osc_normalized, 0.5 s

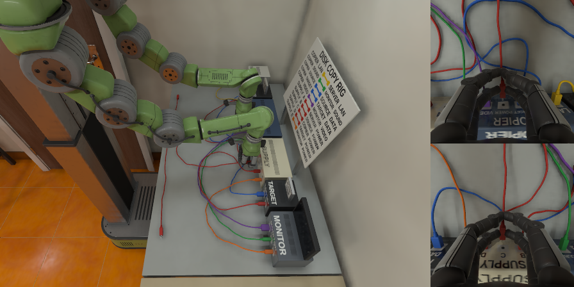R 568 -105 858, -9 0 -100, -5 100 0, 0, tips 19 -1 146, 18 8 146, -18 11 145, -18 -10 145. L 563 112 859, -6 1 -100, 6 100 0, 0, tips 18 1 146, 18 -7 147, -18 -9 146, -18 12 146. Base. Camera 418 -680 1677, 3 63 -77, 100 -1 2

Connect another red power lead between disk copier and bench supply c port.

[0.042, 0.002, -0.037, 0.004, 0.003, 0.000, 0.99, 0.000, 0.000, 0.000, 0.000, 0.000, 0.000, 0.000, 0.000, 0.000, 0.000, 0.000, 0.000, 0.045, -0.008, -0.041, 0.000, 0.000, 0.000, 1.00, 0.000, 0.000, 0.000, 0.000, 0.000, 0.000, 0.000, 0.000, 0.000, 0.000, 0.000, 0.000, 0.000, 0.000, 0.000]
